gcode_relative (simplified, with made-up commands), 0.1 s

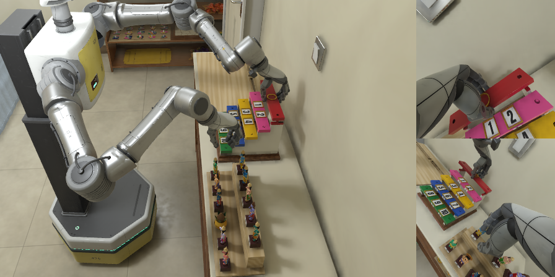R 630 -338 235, 0 0 -100, 90 44 0, 28, tips 15 29 134, 25 73 135, 7 73 135, -11 74 131. L 820 -76 223, 0 1 -100, -99 -11 0, 39, tips 14 -21 134, 25 -77 135, 6 -77 135, -11 -77 131. Base. Camera 606 -1189 1045, -2 73 -68, 100 4 1

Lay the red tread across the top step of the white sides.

T2 G91 G1 X0.7 Y0.5 Z-0.4 A0.1 B-0.4 C0.0 S24.5
